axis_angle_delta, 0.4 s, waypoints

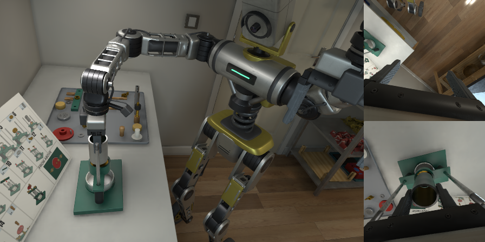R 544 -155 209, 0 0 -100, 51 86 0, 55. L 416 342 535, 0 0 -100, 0 100 0, 110. Base. Camera 813 385 739, -62 -53 -57, -72 67 17

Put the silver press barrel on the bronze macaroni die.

right position: -0.2 0.1 -0.2; rotation: -0.44 -0.77 -0.46 0.1; gripper: 4.7
left position: -0.1 0.0 0.0
base: 0.0 0.0 0.0
